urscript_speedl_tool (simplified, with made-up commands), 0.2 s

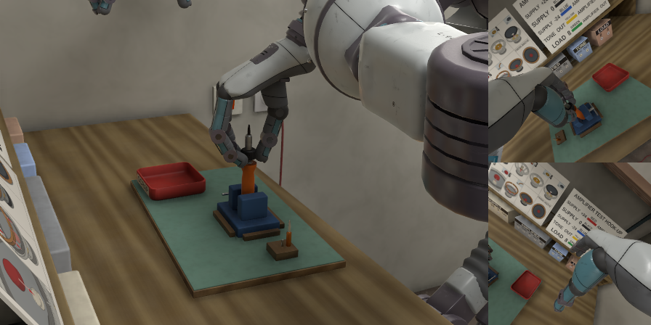R -159 135 1039, 0 100 0, -84 0 -54, 119, tips 21 -14 152, 30 130 154, 6 130 155. L 14 323 858, 0 100 1, 96 0 27, 13, tips 22 -41 153, 34 -75 155, 9 -75 154. Camera 451, 1 37 93, 100 -2 0

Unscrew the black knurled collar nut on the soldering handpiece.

right: speedl(in_tool([0.001, 0.000, 0.000, 0.00, 0.00, 0.00]), a=5)
right: rq_move(0)
right: set_thumb([0.000, 0.000, 0.000])
right: set_index([0.000, 0.000, 0.000])
right: set_middle([0.000, 0.000, 0.000])
left: speedl(in_tool([0.000, 0.001, 0.005, 0.00, 0.00, -0.16]), a=5)
left: rq_move(228)
left: set_thumb([-0.010, 0.032, 0.010])
left: set_index([0.006, -0.033, 0.007])
left: set_middle([0.000, -0.015, 0.005])
